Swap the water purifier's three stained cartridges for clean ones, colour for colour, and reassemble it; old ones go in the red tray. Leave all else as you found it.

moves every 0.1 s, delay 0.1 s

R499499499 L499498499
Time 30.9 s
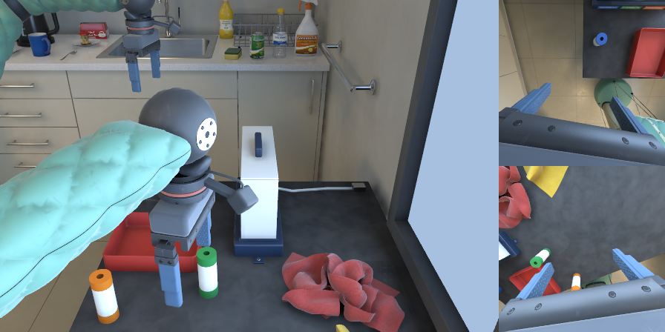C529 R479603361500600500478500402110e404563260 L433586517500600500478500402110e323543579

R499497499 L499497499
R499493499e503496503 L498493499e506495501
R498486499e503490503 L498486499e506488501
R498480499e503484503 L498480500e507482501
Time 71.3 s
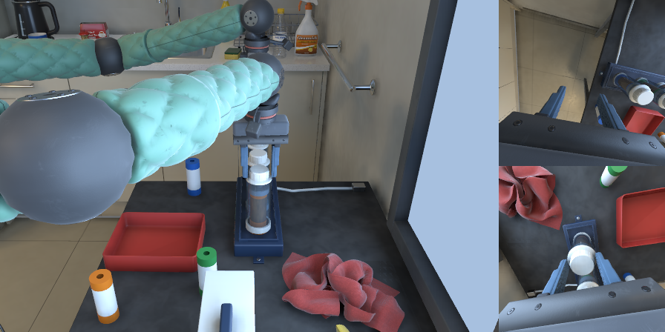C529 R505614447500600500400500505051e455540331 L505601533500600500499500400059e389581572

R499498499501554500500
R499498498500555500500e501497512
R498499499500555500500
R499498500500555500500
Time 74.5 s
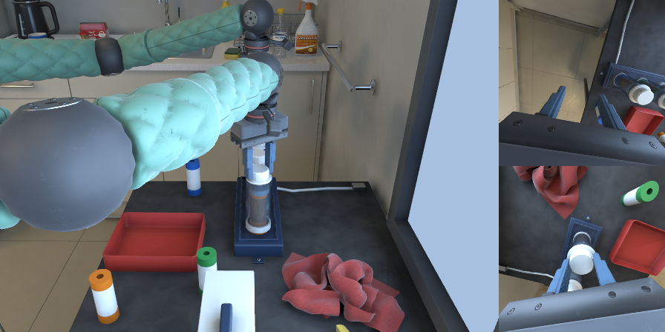C529 R505614447500600500420500441041e455543330 L505601533500600500499500400059e389580572

R500498498500445500500
R500498498500445500500
R500498498500446500500
R500498498500445499500e502508509
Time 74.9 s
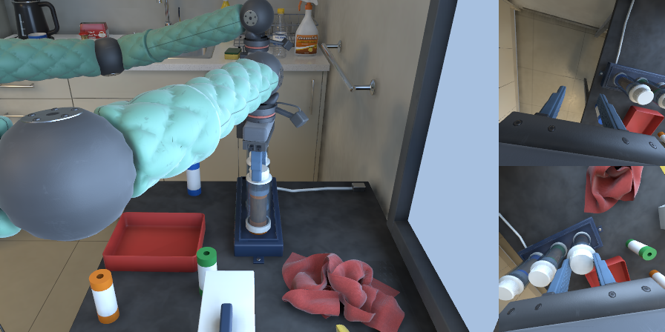C529 R505613447500600500490500401041e455545330 L505600533500600500499500400059e389581572

R500498498500444499500
R500498499500449499500
R500498499500469499500
R500498499500489500500
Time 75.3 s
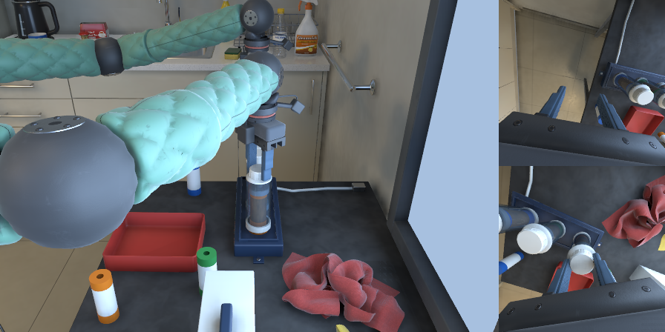C529 R505613447500600500566500424041e456547330 L505601533500600500499500400059e389580572

R499496499
R499493499
hold
hold
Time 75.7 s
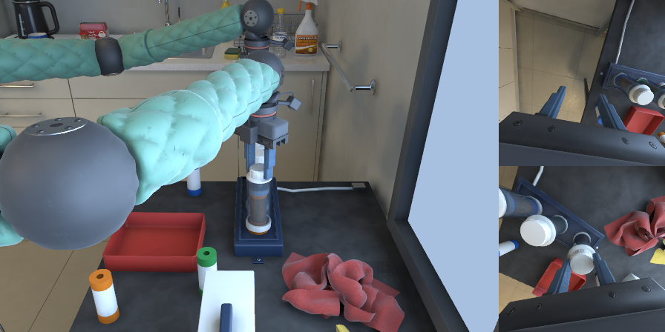C529 R505612447500600500573500431041e456547330 L505601533500600500499500400059e389580572

hold
R499498499
R499497499
R499491499
R498484499
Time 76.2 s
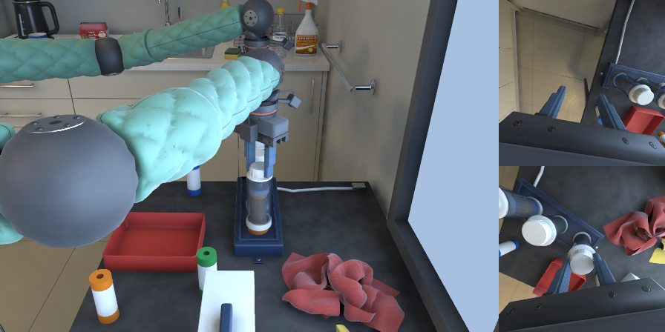C529 R505612447500600500573500431041e456546330 L505601533500600500499500400059e389580572

R498472499
R499461498 L499498498
R499453499e498480509 L499498492e508496495
R499452499 L499499484e510491495
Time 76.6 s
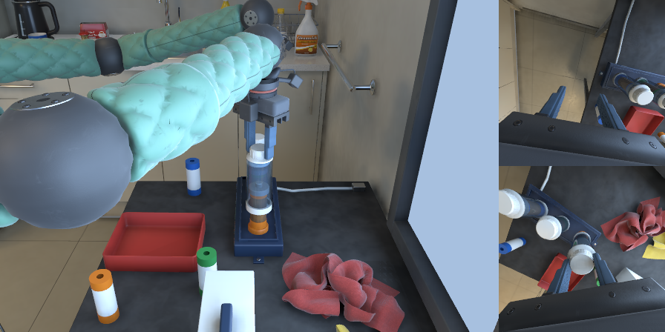C529 R505598447500600500572500431041e455541329 L505601532500600500500500400059e389580572

R500456496 L499499472e513497491
R500463492500501500500 L499501459e517496488
R503475484 L500503450e521493485
R505485474500502500500 L500502446e523498482
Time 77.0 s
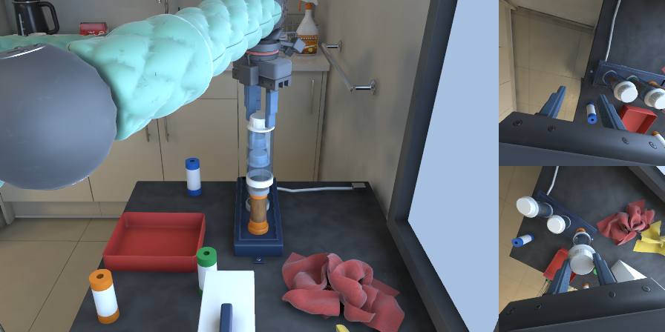C529 R505581445500600500572500431041e453531329 L505602518500600500500500400059e392577571

R507493462500503500500 L499502444
R509497453500504500500 L499502443500500500500
R511499449500504500500 L499502446e526506475
R511500448500504500500 L499503446e525494477
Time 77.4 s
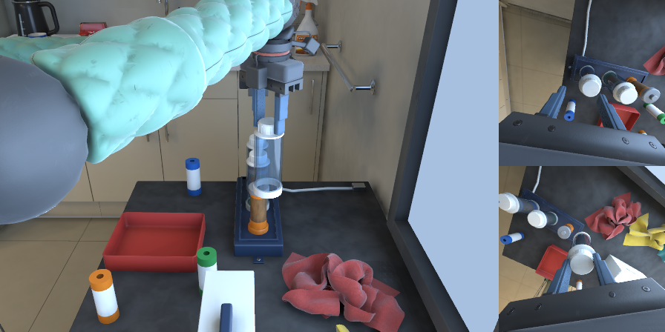C529 R509579428500600500569500427041e451530316 L505604494500600500500500400059e401577563

R510500449500504500500 L499502446500500500500e527490475
R510499447500504500500 L499502444
R511499447500504500500 L499503445
R512500447500504500500e491504473 L500503446
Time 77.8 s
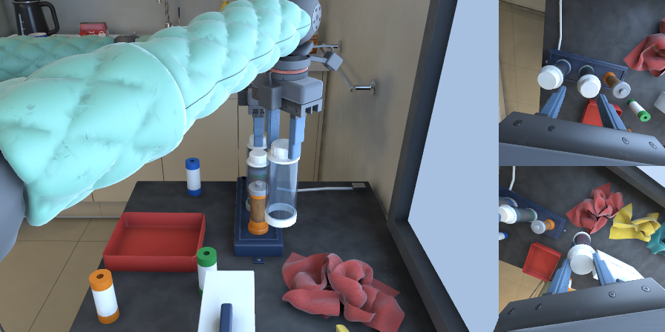C529 R513580408500600500565500424041e447532299 L505605474500600501500501400059e410574554

R510500453499503500500e491503477 L500503451
R508499459499503500500 L499503457
R505500469500503500500 L498506469
R503499481 L499509483
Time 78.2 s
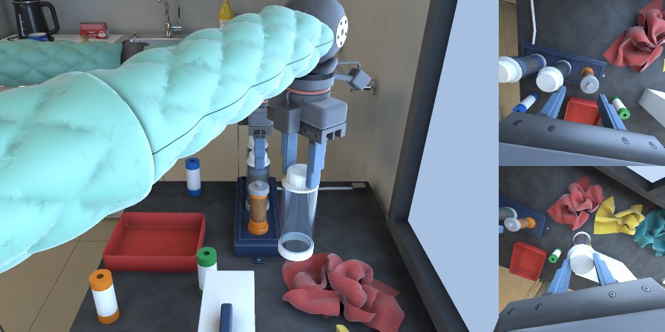C529 R519581385500600500560500420041e441532286 L505608450500600501500501400059e420577542

R501498492 L499511493
L499511498
L499507500
hold
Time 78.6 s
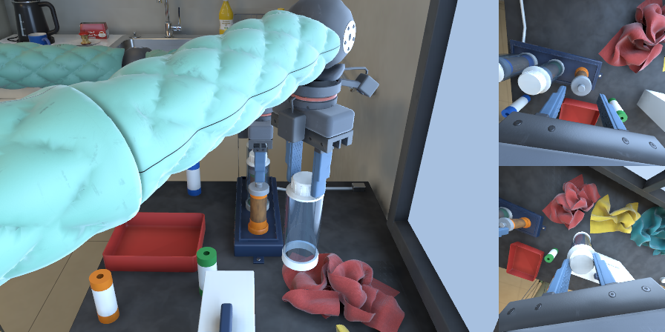C529 R520581381500600500559500419041e440533282 L505613447500600500500500400059e421580539

hold
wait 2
R499498502 L499499502
R499498503
hold
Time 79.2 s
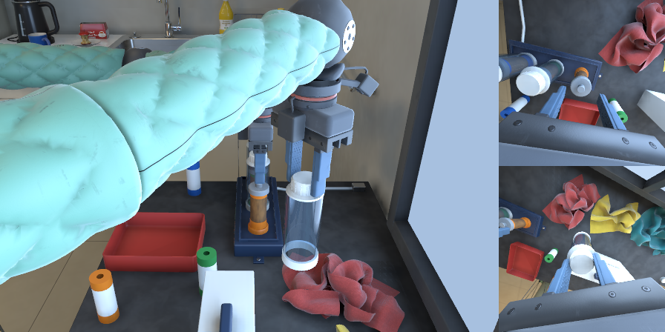C529 R520581382500600500559500419041e440533283 L505613447500600500500500400059e421580539

hold
hold
L498503500
L498509500
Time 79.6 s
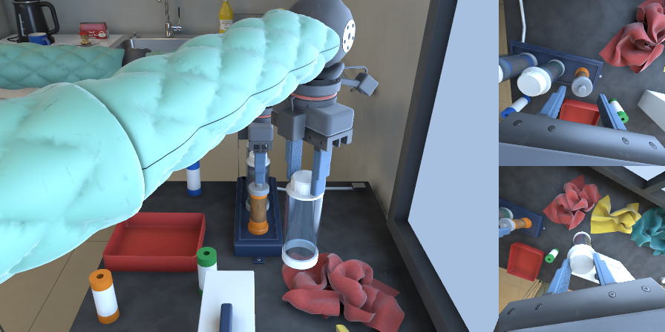C529 R520581382500600500559500420041e440533283 L505613447500600500500500400059e421580539

L499516500e502508495
L499519500e501508496
L499516500
L499510500
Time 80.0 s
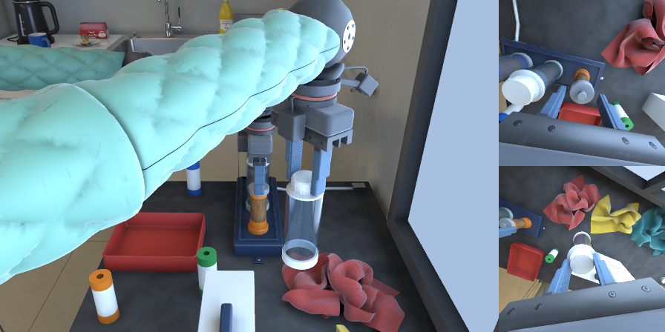C529 R520581382500600500559500420041e440533283 L505621447500600500500500400059e420582540

L499505500
hold
hold
L499499500500500500460
L499499500500500500460
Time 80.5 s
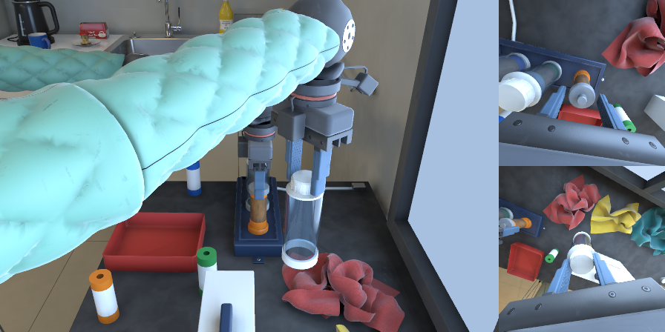C529 R520581382500600500559500420041e440533283 L505623447500600500500500400059e420584540

L499498500500500500460
L499498500500500500490
L498497500500500500490
L498493500500500500490
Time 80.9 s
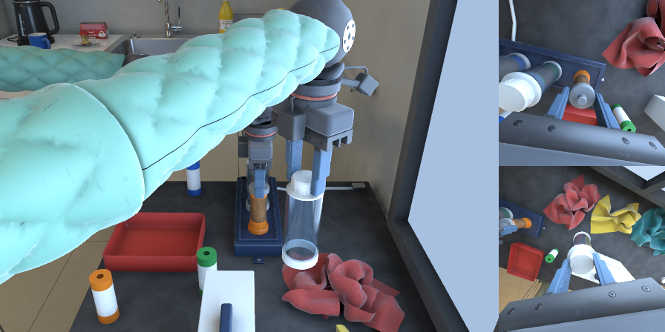C529 R520581382500600500559500420041e440533283 L505623447500600500500500400046e420584540

L497487501
L492483503
L485483506
L475490511
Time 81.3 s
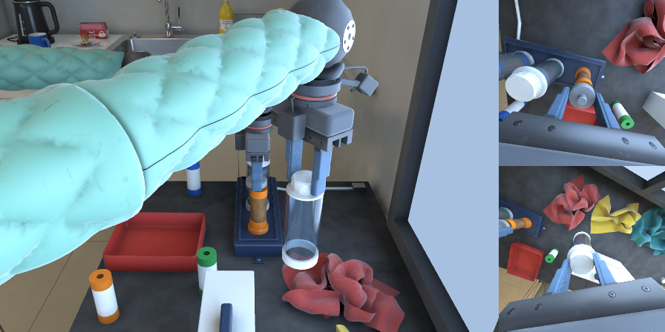C529 R520581382500600500559500420041e440533283 L503618448500600500500500400046e420582541

L467499517
L465512522
L466522525
L472527525e475512523
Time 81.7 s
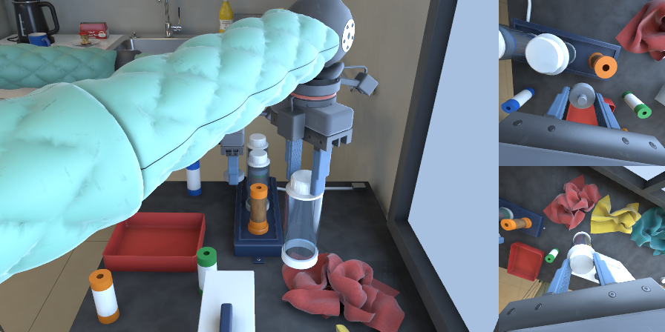C529 R519581382500600500559500420041e440533283 L489621456500600500500500400046e411584551

L478529526
L484533527
L486537528
L489537529
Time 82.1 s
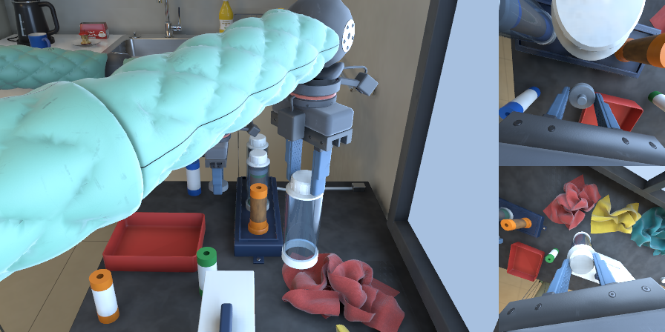C529 R520581382500600500559500419041e440533283 L481635468500600500500500400046e399589562

L491538530
L494536523e486510508
L496531515
L498522507
